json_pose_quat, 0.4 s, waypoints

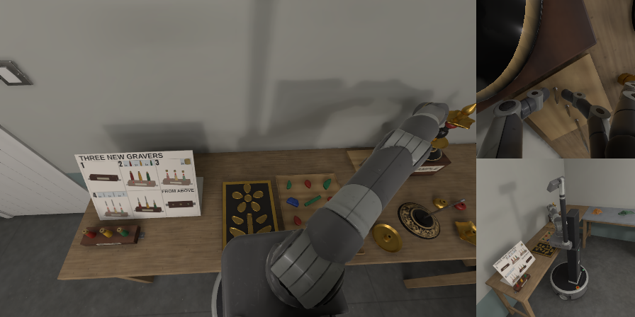R 491 -613 47, -7 4 -100, -81 59 8, 20, tips 0 -23 176, 30 123 159, 0 21 178, -30 125 157. Base. Head -6 54. Camera 13 149 835, 58 -6 -81, -10 -100 0
{"arm": {"position": [0.491, -0.613, 0.047], "rotation": [0.020, 0.454, -0.890, -0.035], "gripper": 0.020, "thumb": [0.000, -0.023, 0.176], "index": [0.030, 0.123, 0.159], "middle": [0.000, 0.021, 0.178], "ring": [-0.030, 0.125, 0.157]}, "base": [0.000, 0.000, 0.000], "head": [-0.099, 0.948]}

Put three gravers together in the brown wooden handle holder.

{"arm": {"gripper": 0.010, "thumb": [0.000, -0.018, 0.176], "index": [0.030, 0.125, 0.157], "middle": [0.000, 0.016, 0.178], "ring": [-0.030, 0.124, 0.157]}, "head": [-0.101, 0.947]}
